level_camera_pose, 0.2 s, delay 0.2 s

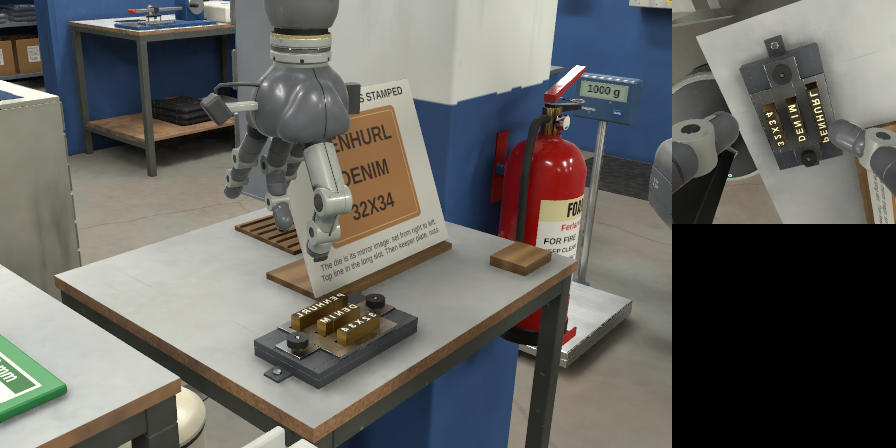R -35 283 730, -1 100 0, -46 0 89, 64, tips 0 -44 170, 30 125 157, 0 43 172, -30 124 157. Base. Camera 446, 0 35 94, 100 -1 0
R491571432499600500454500589064t500500500i500500500m500500500r500500500 B500500500

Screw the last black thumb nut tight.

R492556433500600500454500589063
